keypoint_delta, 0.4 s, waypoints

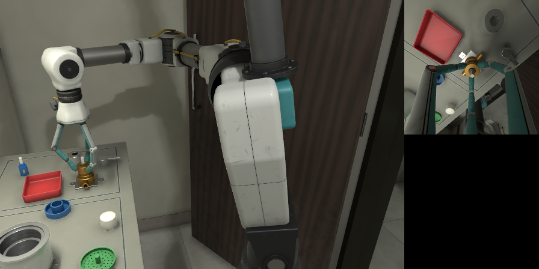R -344 491 801, 0 100 0, 90 0 44, 31, tips 0 -20 199, 20 11 199, -21 11 199. Base. Camera 548, 0 44 90, 100 0 0

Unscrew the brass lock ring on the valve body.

R502499499542501487456500515t500526491i465481485m538482484 B500500500
